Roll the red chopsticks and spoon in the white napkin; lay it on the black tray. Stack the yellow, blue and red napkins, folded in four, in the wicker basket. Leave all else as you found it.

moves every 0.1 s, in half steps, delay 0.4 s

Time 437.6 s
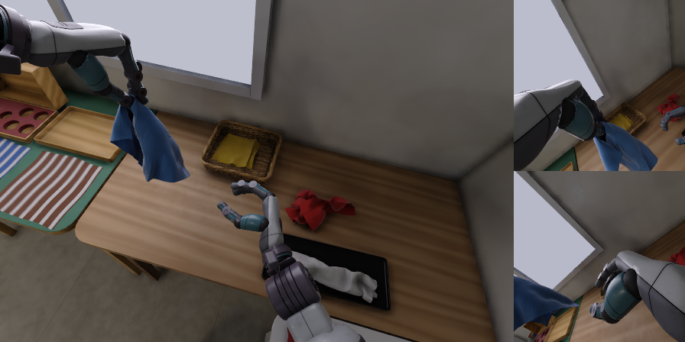C554 R496636328418522553554499584037t521529653i530587654m506587654e569633172 L450579349522597511452521415000t521453654i529436655m506439654e313565326

R503504512503504505500 L521492492502480499500
R502500511503504505500 L521492492500480500500
R501502509502504503500 L517494494500482500500
R502500511502504503500 L519492493501482502500e543474509
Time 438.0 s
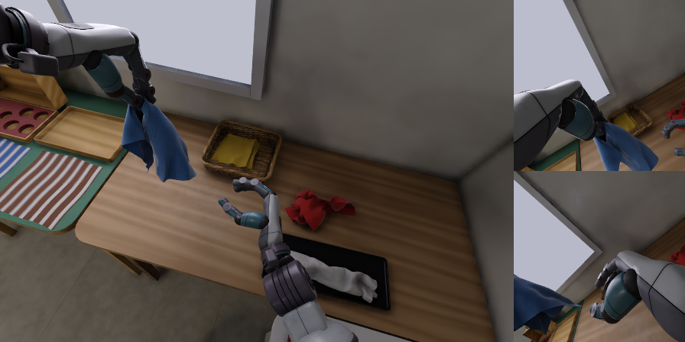C554 R497637331419517556557500582037t521529653i530587654m506587654e565639173 L455577348520597514466521408000t521453654i529436655m506439654e323561330

R502504511502504503500 L517494494501482502500
R504502510502504503500 L517492494501484502500
R503502508502504503500 L516496492500484500500
R500502507502504503500 L515494493500484500500
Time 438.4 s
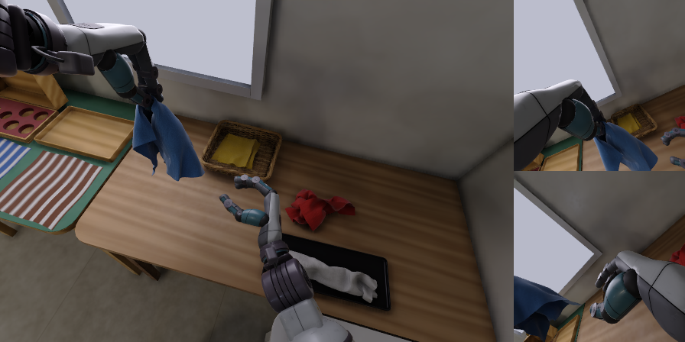C554 R498637333420514558559500581037t521529653i530587654m506587654e562644174 L459575346518597517479521404000t521453654i529436655m506439654e333558333

R500500504502502503500 L510496496
hold
hold
hold
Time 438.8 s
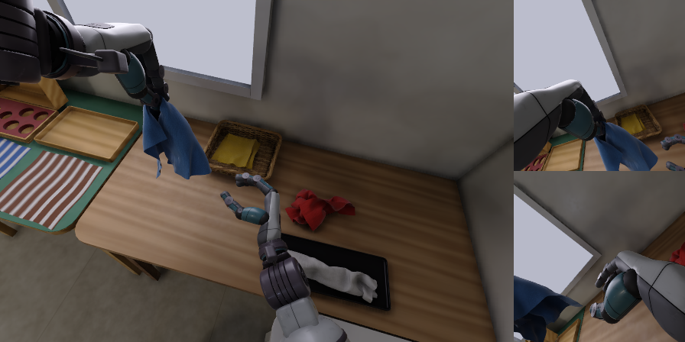C554 R498637335421511560561500579037t521529653i530587654m506587654e559649174 L463574345516597519491521403000t521453654i529436655m506439654e341554334

hold
hold
hold
hold
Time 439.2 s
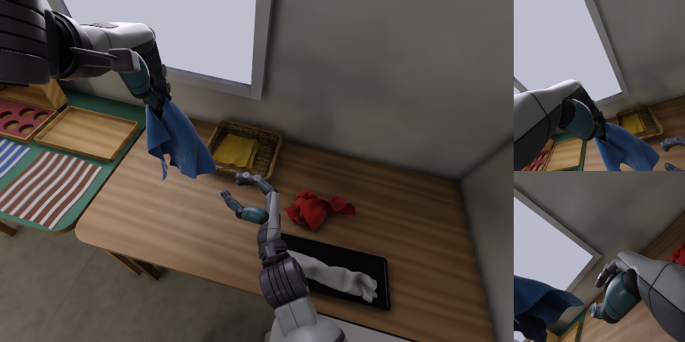C554 R498637336421510561561500579037t521529653i530587654m506587654e558651175 L463574345515597520494521402000t521453654i529436655m506439654e345553335

hold
hold
hold
hold
